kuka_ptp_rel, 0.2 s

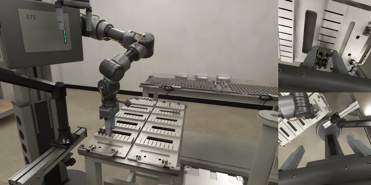R joints 138 1 -87 114 -68 45 -147, 317 20 501, 0 0 -100, 0 -100 0, 110. L joints 78 11 -113 104 -68 -18 23, 410 94 55, 0 0 -100, 36 -93 0, 39. Torso joints 825. Base. Camera 964 -421 479, -57 76 -31, 79 61 2

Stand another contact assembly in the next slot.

R: PTP_REL {A1 -0.01, A2 -0.04, A3 -0.04, A4 -0.06, A5 -0.01, A6 0.00, A7 -0.05}
L: PTP_REL {A1 -0.42, A2 0.06, A3 -0.21, A4 -0.61, A5 0.40, A6 -0.22, A7 -0.68}
L: GRIP(29.0)
